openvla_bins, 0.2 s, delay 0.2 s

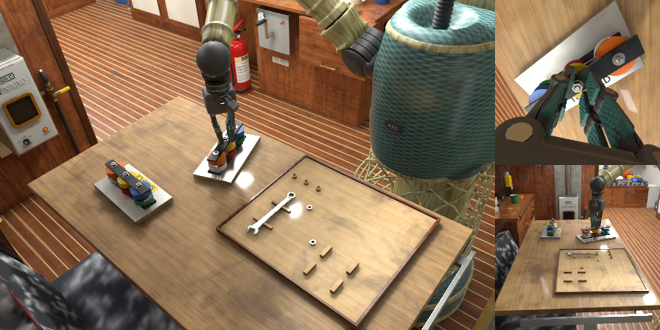R -64 -89 1215, 9 76 65, -96 23 -15, 18. Camera 1653, -9 -76 -64

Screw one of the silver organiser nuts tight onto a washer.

128 128 128 121 64 74 41
